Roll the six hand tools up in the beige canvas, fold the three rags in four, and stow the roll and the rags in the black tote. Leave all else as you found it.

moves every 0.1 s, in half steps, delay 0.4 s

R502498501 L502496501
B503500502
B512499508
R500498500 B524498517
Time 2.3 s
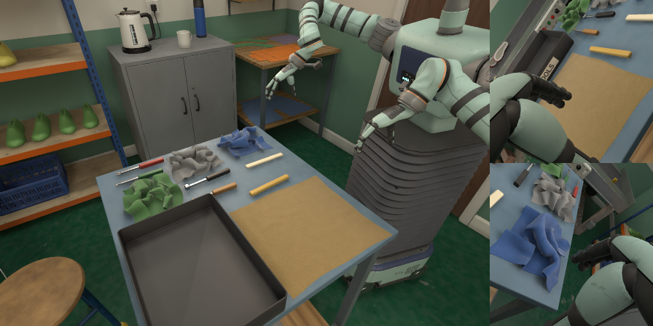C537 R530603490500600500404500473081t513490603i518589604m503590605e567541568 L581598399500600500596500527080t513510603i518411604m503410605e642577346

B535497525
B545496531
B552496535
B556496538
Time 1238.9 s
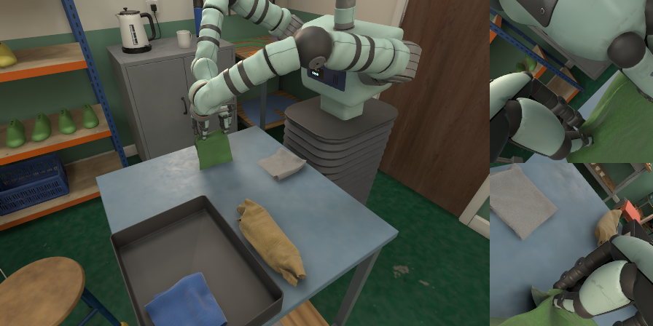C537 R478614450499600502553502415000t511531605i519542605m505543605e480521519 L460615441499600502553502415000t514472604i518460605m503460604e536540415

hold
R502496501
hold
L500496500500500500500
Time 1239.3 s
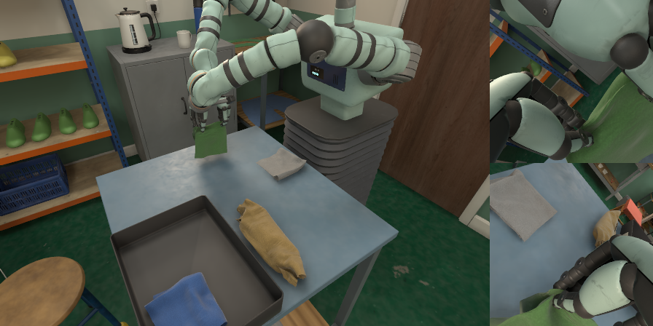C537 R477609453497600504553505415000t511531605i519542605m505543605e481518523 L459610444498600504553504415000t514472604i518460605m503460604e536537416

R504498500
L503496499
hold
hold
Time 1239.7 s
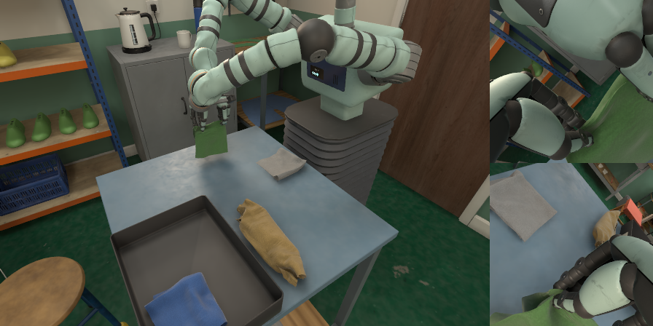C537 R477609453497600504553505415000t511531605i519542605m505543605e481518523 L459609444497600504553505415000t514472604i518460605m503460604e537537416

hold
hold
hold
hold
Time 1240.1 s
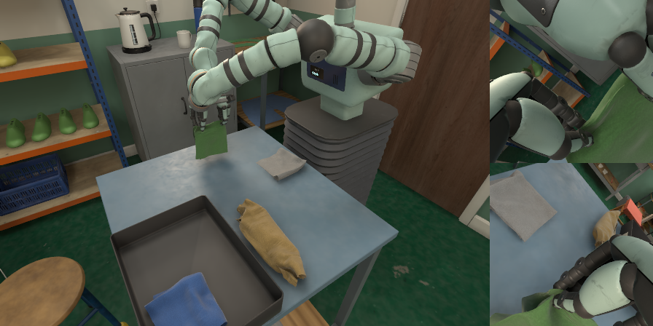C537 R477609453497600504553505415000t511531605i519542605m505543605e481518523 L459609444498600504553505415000t514472604i518460605m503460604e537537416

hold
hold
hold
hold
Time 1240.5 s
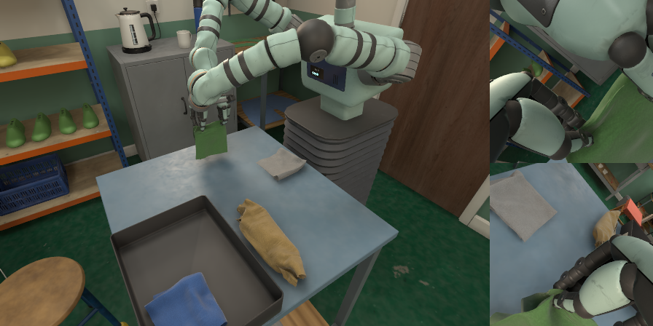C537 R477609453497600504553505415000t511531605i519542605m505543605e481518523 L459609444498600504553505415000t514472604i518460605m503460604e537537416

hold
hold
hold
hold
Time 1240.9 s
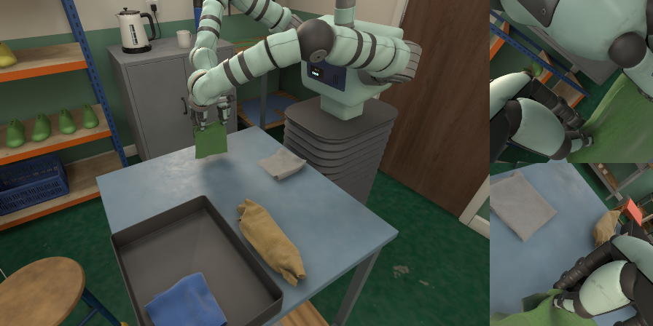C537 R477609453497600504553505415000t511531605i519542605m505543605e481518523 L459609444498600504553505415000t514472604i518460605m503460604e537537416

R504500500507500504500 L504498500507500504500
R506500501514500508500 L504498500514500508500
R507502500520500513500e524488461 L506500499520500513500
R509502501525500516500e530488452 L507500500525500516500
